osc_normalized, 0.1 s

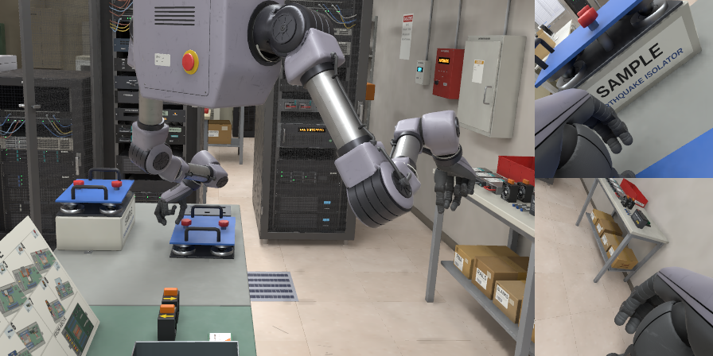R 427 -380 302, 0 0 -100, 100 0 0, 31, tips 15 24 125, 22 69 125, 5 69 125, -11 40 66, -27 37 59. L 318 499 75, 0 0 -100, 73 -68 0, 26, tips 10 -31 122, 23 -73 126, 5 -72 125, -11 -40 66, -27 -38 60. Base. Camera -857 -935 668, 73 64 -23, 66 -75 4

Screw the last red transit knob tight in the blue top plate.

[0.000, 0.000, 0.000, 0.000, 0.000, 0.000, 0.36, 0.000, 0.000, 0.000, 0.000, 0.000, 0.000, 0.000, 0.000, 0.000, 0.000, 0.000, 0.000, 0.000, 0.000, 0.000, 0.028, -0.030, -0.002, 0.000, 0.000, 0.000, 0.35, 0.008, 0.011, 0.004, 0.000, 0.000, 0.000, 0.000, 0.000, 0.000, 0.000, 0.000, 0.000, 0.000, 0.000, 0.000, 0.000, 0.000, 0.000]
